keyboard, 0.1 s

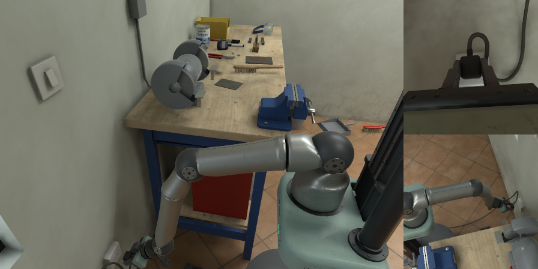R -296 1027 596, -69 70 17, -24 0 -97, 35. Base. Camera 1460, 0 57 82, 100 0 0

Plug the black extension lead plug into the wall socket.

> a6 f3 w1 x10
